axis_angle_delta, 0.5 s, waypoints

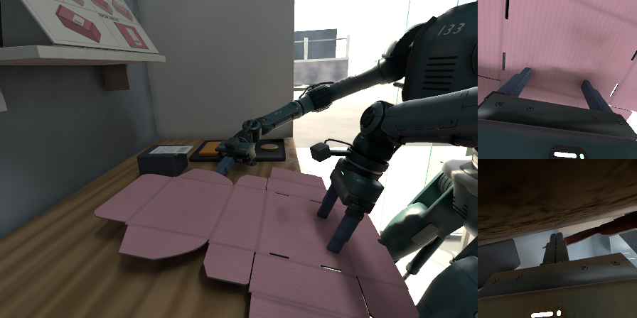R 614 -19 22, 39 84 -38, -91 42 1, 0. L 357 225 12, 38 0 -93, 1 -100 0, 100. Base. Camera 453 685 303, 14 -94 -32, -99 -13 -5

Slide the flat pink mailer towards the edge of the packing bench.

right position: 1.3 7.0 -0.3; rotation: -0.42 -0.34 0.84 0.1; gripper: 0.5
left position: 0.0 0.0 -0.1; rotation: 0.77 0.64 0.05 0.1; gripper: 10.0
